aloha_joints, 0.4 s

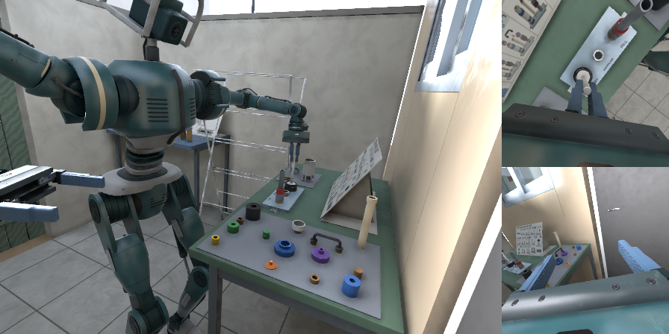R joints -2 125 -67 129 68 71 4, 320 -362 264, 82 57 -4, 57 -82 0, 110. L joints 103 106 -109 110 97 -76 -54, 315 478 152, 15 -23 -96, -84 -55 0, 11. Torso joints 406. Base. Camera 759 -517 458, -53 79 -31, 82 57 7
[1.803, 1.855, -1.895, 1.928, 1.697, -1.330, -0.942, 0.10, -0.031, 2.183, -1.170, 2.256, 1.193, 1.244, 0.071, 1.00, 0.406, 0.000, 0.000, 0.000]

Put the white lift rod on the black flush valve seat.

[1.802, 1.858, -1.889, 1.933, 1.696, -1.333, -0.938, 0.22, -0.030, 2.185, -1.171, 2.256, 1.192, 1.245, 0.072, 1.00, 0.405, 0.000, 0.000, 0.000]
